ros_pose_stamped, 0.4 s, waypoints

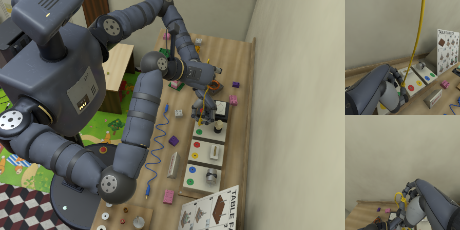R 468 169 426, -1 74 -67, 100 5 3, 1, tips 19 35 106, 21 56 107, 6 45 63, -10 43 56, -22 42 51. L 475 183 114, -3 -73 -68, -100 4 1, 1, tips 17 -34 106, 19 -57 108, 6 -44 71, -10 -40 62, -21 -39 56. Base. Camera 620 -492 1104, -21 55 -81, 91 41 4
right_pose: {position: {x: 0.4679, y: 0.1692, z: 0.4262}, orientation: {x: -0.626, y: -0.666, z: -0.290, w: 0.284}}
right_gripper: {position: 0.0007}
right_thumb: {thumb_x: 0.0185, thumb_y: 0.0350, thumb_z: 0.1058}
right_index: {index_x: 0.0206, index_y: 0.0557, index_z: 0.1073}
right_middle: {middle_x: 0.0064, middle_y: 0.0455, middle_z: 0.0626}
right_ring: {ring_x: -0.0104, ring_y: 0.0430, ring_z: 0.0556}
right_little: {little_x: -0.0221, little_y: 0.0421, little_z: 0.0510}
left_pose: {position: {x: 0.4753, y: 0.1834, z: 0.1137}, orientation: {x: 0.637, y: -0.660, z: 0.274, w: 0.289}}
left_gripper: {position: 0.0014}
left_thumb: {thumb_x: 0.0174, thumb_y: -0.0339, thumb_z: 0.1064}
left_index: {index_x: 0.0190, index_y: -0.0570, index_z: 0.1084}
left_middle: {middle_x: 0.0062, middle_y: -0.0436, middle_z: 0.0706}
left_ring: {ring_x: -0.0100, ring_y: -0.0400, ring_z: 0.0624}
left_little: {little_x: -0.0208, little_y: -0.0390, little_z: 0.0563}
base: {forward: 0.0000, left: 0.0000, turn_left: 0.000}

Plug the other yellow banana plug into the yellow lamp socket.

right_pose: {position: {x: 0.4676, y: 0.1690, z: 0.4263}, orientation: {x: -0.626, y: -0.666, z: -0.290, w: 0.284}}
right_gripper: {position: 0.0000}
right_thumb: {thumb_x: 0.0202, thumb_y: 0.0447, thumb_z: 0.1010}
right_index: {index_x: 0.0207, index_y: 0.0465, index_z: 0.1015}
right_middle: {middle_x: 0.0064, middle_y: 0.0451, middle_z: 0.0629}
right_ring: {ring_x: -0.0102, ring_y: 0.0424, ring_z: 0.0556}
right_little: {little_x: -0.0215, little_y: 0.0413, little_z: 0.0507}
left_pose: {position: {x: 0.4754, y: 0.1833, z: 0.1138}, orientation: {x: 0.637, y: -0.660, z: 0.273, w: 0.290}}
left_gripper: {position: 0.0004}
left_thumb: {thumb_x: 0.0204, thumb_y: -0.0577, thumb_z: 0.0902}
left_index: {index_x: 0.0239, index_y: -0.0328, index_z: 0.0891}
left_middle: {middle_x: 0.0062, middle_y: -0.0436, middle_z: 0.0665}
left_ring: {ring_x: -0.0099, ring_y: -0.0404, ring_z: 0.0584}
left_little: {little_x: -0.0206, little_y: -0.0391, little_z: 0.0529}
base: {forward: 0.0002, left: 0.0000, turn_left: 0.000}
